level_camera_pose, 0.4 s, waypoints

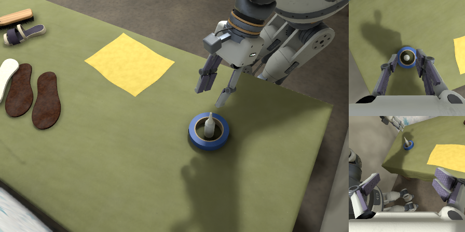R 35 319 847, 11 57 -82, -90 41 16, 120. L 59 426 343, -32 92 -23, -59 0 81, 45. Camera 618, -6 83 55, 100 7 0
R509580462511557418410541516120 L515606336468592477441500581045

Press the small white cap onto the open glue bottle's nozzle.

hold
